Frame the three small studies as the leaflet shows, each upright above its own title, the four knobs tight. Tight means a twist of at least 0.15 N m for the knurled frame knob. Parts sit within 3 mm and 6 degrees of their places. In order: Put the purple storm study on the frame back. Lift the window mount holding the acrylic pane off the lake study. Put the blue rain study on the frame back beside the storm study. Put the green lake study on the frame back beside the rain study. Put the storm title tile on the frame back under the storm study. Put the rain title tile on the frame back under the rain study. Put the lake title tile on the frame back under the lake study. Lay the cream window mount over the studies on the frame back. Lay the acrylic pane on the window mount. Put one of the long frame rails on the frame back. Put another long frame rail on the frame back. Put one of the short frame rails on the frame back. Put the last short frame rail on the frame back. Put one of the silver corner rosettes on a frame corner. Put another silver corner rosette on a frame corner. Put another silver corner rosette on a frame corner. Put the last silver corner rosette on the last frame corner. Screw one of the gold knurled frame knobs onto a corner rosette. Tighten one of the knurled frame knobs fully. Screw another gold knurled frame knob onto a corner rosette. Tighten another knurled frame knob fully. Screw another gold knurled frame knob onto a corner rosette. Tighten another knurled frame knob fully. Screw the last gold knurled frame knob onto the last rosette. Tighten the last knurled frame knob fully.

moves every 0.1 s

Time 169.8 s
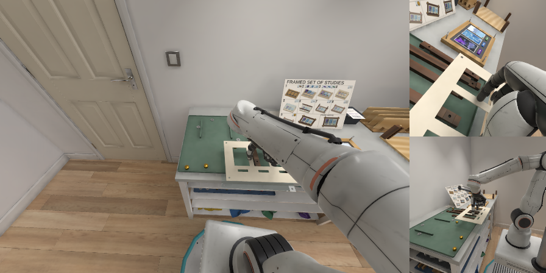C544 R562625346501600510600499495053t521516677i521617678m509564588r486560580l469559573e543534239

R513496503
R520496504
R529496506
R536496507
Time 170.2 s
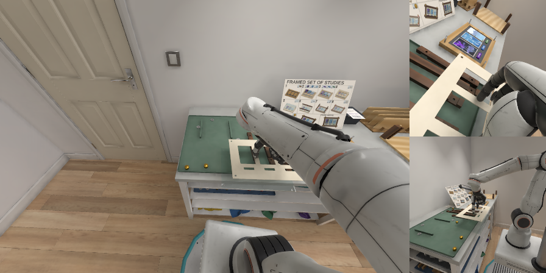C544 R570623348501600509600500496053t521516677i521617678m509564588r486560580l469559573e541534240

R545497509499500500500
R550498511
R554499512
R554499511
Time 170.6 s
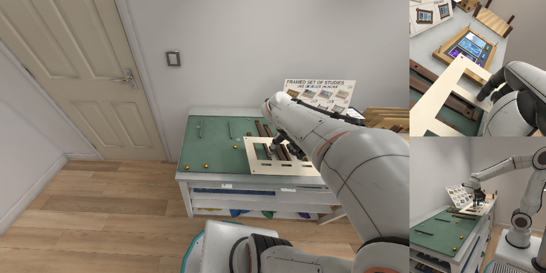C544 R591623353499600508600501496053t521516677i521617678m509564588r486560580l469559573e538533247

R554499511
R554499511500501498500
R555499512
R555499512
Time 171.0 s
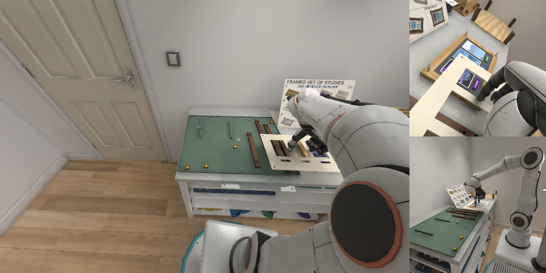C544 R614623358499600507600501496053t521516677i521617678m509564588r486560580l469559573e541532260

R554499511500500498500
R554499511
R555500512
R554500512
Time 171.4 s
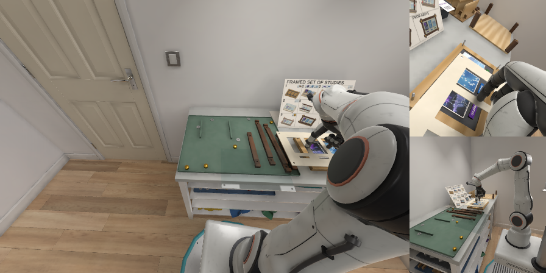C544 R635623362499600506600501496053t521516677i521617678m509564588r486560580l469559573e550534273

R553499511
R553500511500500498500
R548502510
R542505509
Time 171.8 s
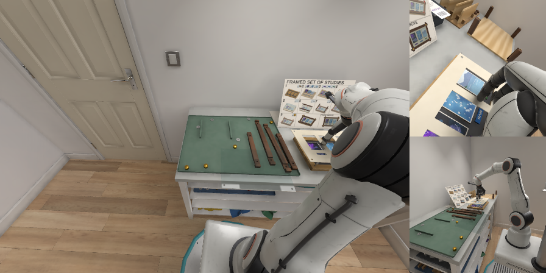C544 R660623368499600505600501496053t521516677i521617678m509564588r486560580l469559573e562539284

R533506507
R525507505
R517507503
R510507502
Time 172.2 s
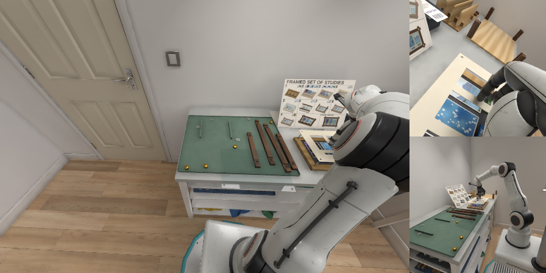C544 R672627370500600506600501496053t521516677i521617678m509564588r486560580l469559573e569543290

R503506501500500499500
R500504500
hold
hold
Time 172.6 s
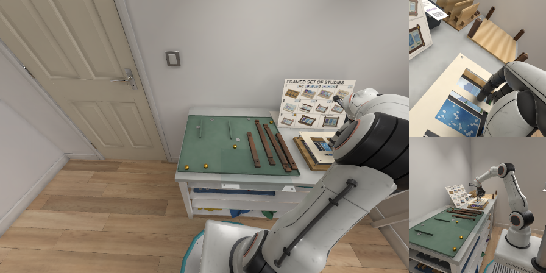C544 R673629370500600506600500496053t521516677i521617678m509564588r486560580l469559573e570544291

hold
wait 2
R498498499
hold
hold
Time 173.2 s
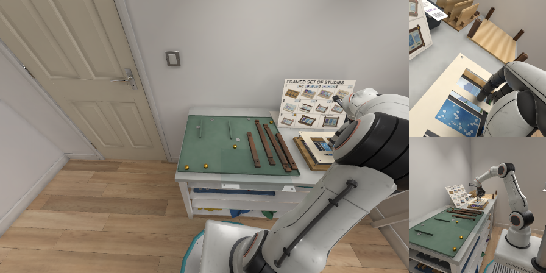C544 R673629370501600506600500496053t521516677i521617678m509564588r486560580l469559573e570544290

hold
R499504499
R499509498
R501508499
R503502501501500500500
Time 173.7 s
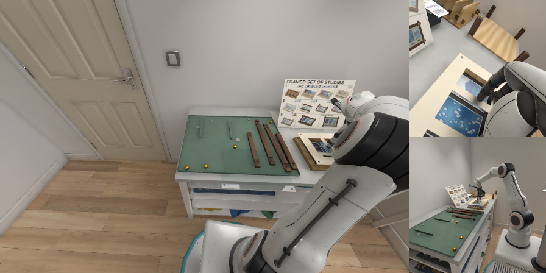C544 R673632370500600505600500496053t521516677i521617678m509564588r486560580l469559573e571544291

R498499500
R494500499502500500500
R498500498
R503500497
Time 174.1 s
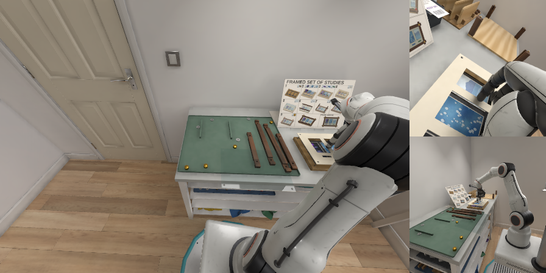C544 R673632370500600507600500496053t521516677i521617678m509564588r486560580l469559573e570543290

R500500497501500500500
R495499497502500500500
R496499499502500500500
R500500500
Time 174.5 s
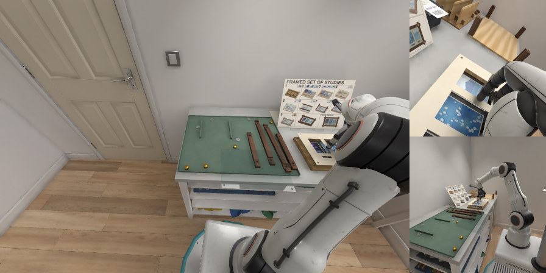C544 R672633370500600509600500496053t521517677i521618678m509564588r486560580l469559573e569543289

R501500500501500500500
hold
hold
hold
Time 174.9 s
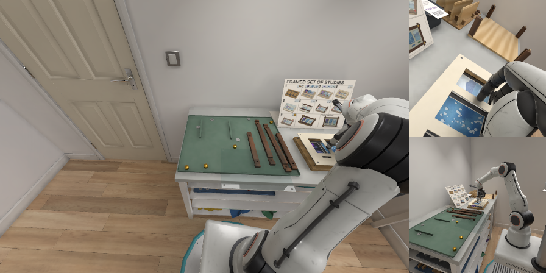C544 R673633370500599510600500496053t521517677i521617678m509564588r486560580l469559573e570543289

R499503500
R500506500499500500500
R502505500
R502501501
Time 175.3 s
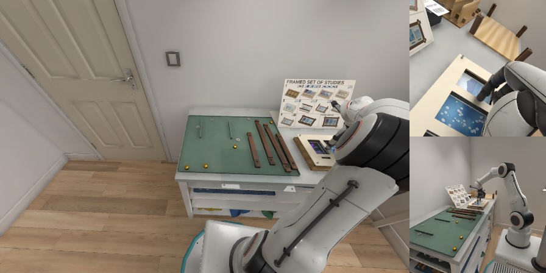C544 R673635370500600509600500496053t521516677i521617678m509564588r486560580l469559573e571544290

R498499500
R494499499501500500500
R498500498
R503500497501500500500
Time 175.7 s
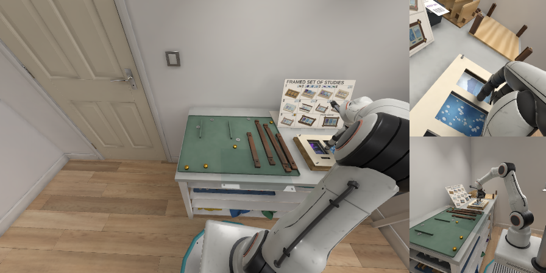C544 R673635370500600510600500496052t521517677i521618678m509564588r486560580l469559573e570543290

R500500497502500500500
R495498498
R497499499
R500500501
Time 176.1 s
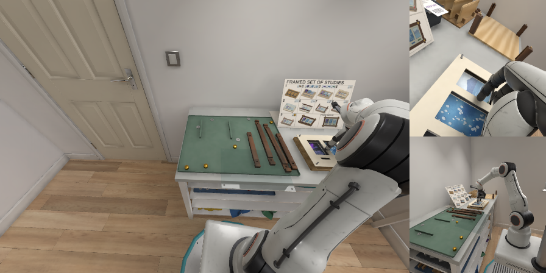C544 R672636370500599512600500496052t521517677i522618678m509564588r486560580l469559573e570543289

R501500501501500500500
hold
hold
hold
R499500499
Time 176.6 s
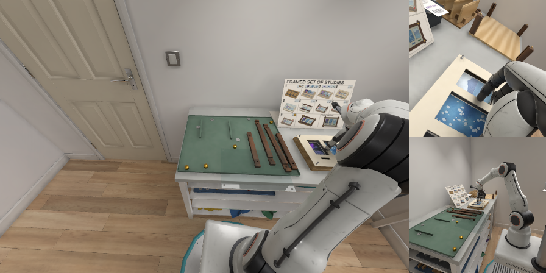C544 R673636370500599512600500496052t521517677i521618678m509564588r486560580l469559573e570543289

R499503499
R499506499
R499507500499500500500
R499505500
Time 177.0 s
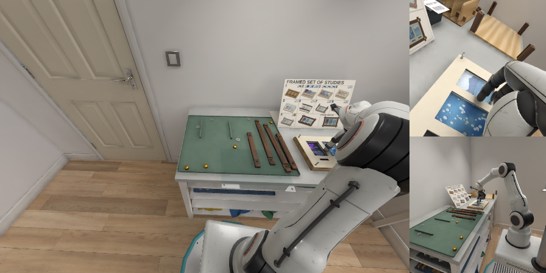C544 R673639370500599512600501496052t521517677i521618678m509564588r486560580l469559573e571543290

R500504500i502475497m500500501r499501499
Rt501518499i501482499m500499504r500500502l501499502
Rt501504500i501495500m500497510r500499505l501498503
R499499499t500495500i500503500m499500511r500499509l501497510
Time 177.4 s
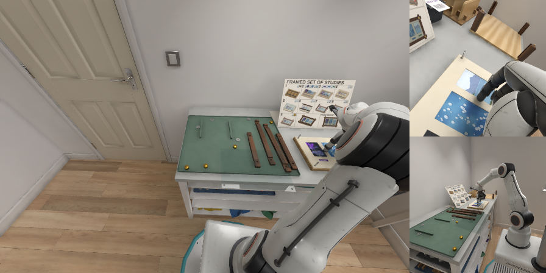C544 R673640370500599511600500496052t521517677i521618678m509562593r486560582l469558574e571544290

Rt500494500i500505500m500500509r500498506
Rt500493500i500506500m500500508r500499503l500499506
Rt500497500i500503500m500499505r500500503l500500503
Rr500500503
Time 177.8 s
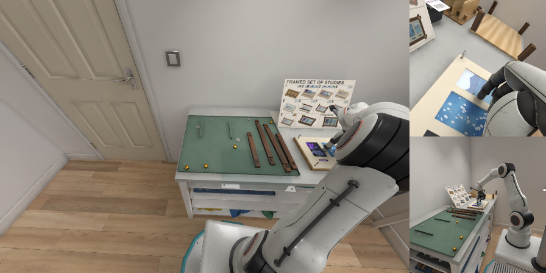C544 R673640370500599511600500496060t521510677i522623678m509562605r486558589l469556583e571544290

Ri500499500r500500503l501499502
Rr500499502
Rr500499502
Rr500499502
hold
R499498499
